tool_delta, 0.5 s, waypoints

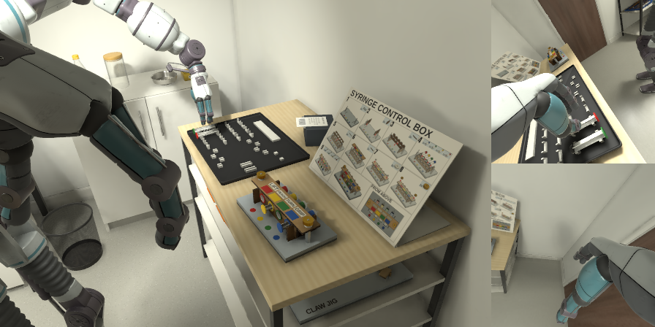R -145 195 241, 0 100 0, 99 0 -14, 119, tips 21 -14 152, 30 130 154, 6 130 155. L -209 635 1329, 1 100 -1, -40 1 92, 23, tips 22 -36 153, 34 -79 155, 10 -80 155. Base. Camera 729, -4 54 84, 100 7 0

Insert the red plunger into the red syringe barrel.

R499500500 L500500560499500501501t500500500i500500500m500501500
